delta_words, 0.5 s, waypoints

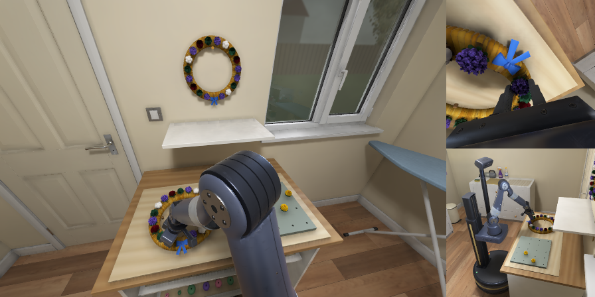R -216 624 345, -38 92 13, -34 -1 -94, 35. Base. Head -10 30. Camera 692, 0 50 87, 100 0 0

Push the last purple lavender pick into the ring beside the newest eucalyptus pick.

R down 11 near 1 tipright 1 close 33 B500500500
